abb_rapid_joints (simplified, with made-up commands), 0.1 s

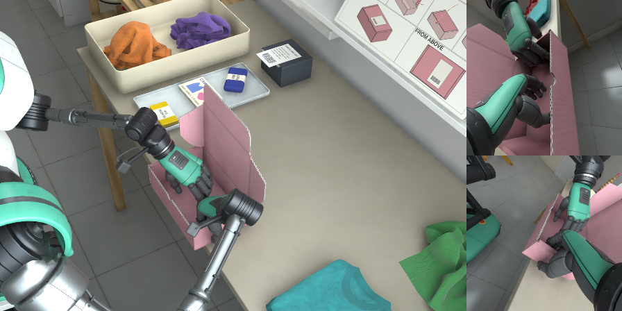R joints 38 38 -34 101 79 -82 -54, 452 -114 803, -1 1 -100, -2 100 1, 9, tips 15 34 124, 23 57 124, 5 58 124, -12 59 120, -27 61 109. L joints 40 33 -49 114 41 -68 -10, 464 23 799, 17 8 -98, -46 89 0, 49, tips 15 -17 124, 22 -85 126, 4 -76 125, -13 -77 122, -28 -79 109. Torso joints 219. Base. Camera 80 -850 1871, 36 61 -70, 87 -50 1
T_ROB_R: MoveAbsJ [38.4,37.8,-34.3,101.2,78.5,-82.3,-54.2], v10, fine, tool0;
T_ROB_R: g_MoveTo 9.1;
T_ROB_R: Set_thumb [14.7,33.6,123.9];
T_ROB_R: Set_index [22.8,57.3,124.4];
T_ROB_R: Set_middle [4.6,58.1,123.7];
T_ROB_R: Set_ring [-12.2,59.2,120.2];
T_ROB_R: Set_little [-27.4,61.2,108.9];
T_ROB_L: MoveAbsJ [39.5,33.0,-49.2,113.7,41.1,-67.7,-9.8], v10, fine, tool0;
T_ROB_L: g_MoveTo 48.7;
T_ROB_L: Set_thumb [14.9,-17.2,124.3];
T_ROB_L: Set_index [21.5,-85.5,125.6];
T_ROB_L: Set_middle [3.9,-76.3,125.4];
T_ROB_L: Set_ring [-12.9,-76.8,121.6];
T_ROB_L: Set_little [-27.6,-78.8,109.0];
Set_torso [218.9];
Set_base [0.0,0.0,0.0];

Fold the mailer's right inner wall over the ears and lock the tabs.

T_ROB_R: MoveAbsJ [38.5,37.5,-34.5,100.7,78.4,-82.3,-54.4], v20, fine, tool0;
T_ROB_R: g_MoveTo 16.6;
T_ROB_R: Set_thumb [15.7,28.6,123.9];
T_ROB_R: Set_index [22.7,64.3,125.3];
T_ROB_R: Set_middle [4.6,65.1,124.7];
T_ROB_R: Set_ring [-12.1,66.2,121.2];
T_ROB_R: Set_little [-27.4,69.2,108.9];
T_ROB_L: MoveAbsJ [39.8,32.3,-50.0,112.2,40.5,-68.5,-9.8], v60, fine, tool0;
T_ROB_L: g_MoveTo 52.1;
T_ROB_L: Set_thumb [14.7,-17.5,124.9];
T_ROB_L: Set_index [22.5,-91.5,125.6];
T_ROB_L: Set_middle [3.8,-76.0,125.5];
T_ROB_L: Set_ring [-12.8,-76.4,121.6];
T_ROB_L: Set_little [-27.6,-79.0,109.0];
Set_base [-0.1,0.0,0.0];
